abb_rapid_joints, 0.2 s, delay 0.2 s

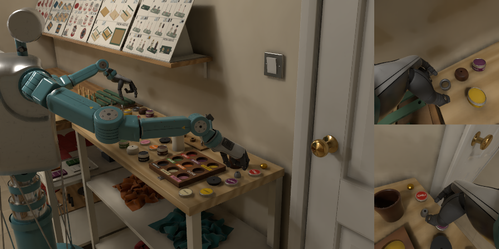R joints 56 62 -37 50 60 -47 52, 591 -655 54, 35 25 -90, 50 -87 -5, 26, tips 15 19 124, 16 75 125, 6 43 74. L joints 56 36 -19 68 59 -70 10, 655 326 84, -1 -39 -92, -100 0 1, 42, tips 15 -7 124, 15 -86 125, 6 -43 74. Torso joints 264. Base. Camera -211 -1596 656, 51 79 -34, 83 -55 -4
T_ROB_R: MoveAbsJ [56.0,62.1,-37.2,50.1,60.1,-46.5,51.9], vmax, fine, tool0;
T_ROB_R: g_MoveTo 25.5;
T_ROB_R: Set_thumb [15.3,18.6,124.4];
T_ROB_R: Set_index [15.6,75.2,125.3];
T_ROB_R: Set_middle [5.8,43.1,74.1];
T_ROB_L: MoveAbsJ [56.3,35.7,-19.4,68.5,58.6,-69.8,9.8], vmax, fine, tool0;
T_ROB_L: g_MoveTo 42.4;
T_ROB_L: Set_thumb [14.7,-7.2,124.4];
T_ROB_L: Set_index [15.3,-86.0,125.4];
T_ROB_L: Set_middle [6.3,-43.1,74.4];
Set_torso [264.3];
Set_base [0.0,0.0,0.0];

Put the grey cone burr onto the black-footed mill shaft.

T_ROB_R: MoveAbsJ [56.2,59.8,-37.6,47.5,58.9,-44.9,51.7], vmax, fine, tool0;
T_ROB_R: g_MoveTo 18.7;
T_ROB_R: Set_thumb [15.3,23.6,124.4];
T_ROB_R: Set_index [15.6,71.2,125.3];
T_ROB_R: Set_middle [5.8,43.2,74.3];
T_ROB_L: MoveAbsJ [56.3,35.6,-19.4,68.4,58.7,-69.8,9.7], vmax, fine, tool0;
T_ROB_L: g_MoveTo 42.1;
T_ROB_L: Set_thumb [14.6,-7.3,124.4];
T_ROB_L: Set_index [14.8,-86.2,125.4];
T_ROB_L: Set_middle [6.3,-43.1,74.5];
